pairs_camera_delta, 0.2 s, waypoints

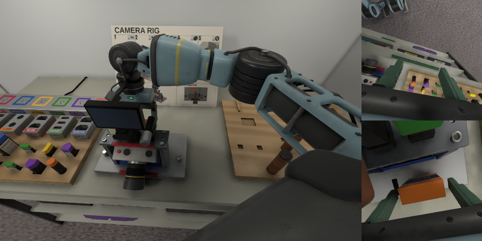R -141 13 504, -3 84 55, -100 -7 5, 99. L -349 125 147, 0 69 72, -100 2 -2, 70. Base. Head -27 47. Camera 463, 0 -69 -73

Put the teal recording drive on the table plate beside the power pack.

R: position x=+0 y=-13 z=-14 rotation rx=-0.1 ry=+0.1 rz=+0.0 | L: position x=+0 y=+0 z=+0 | base forward=+0 left=+0 turn_left=+0.0
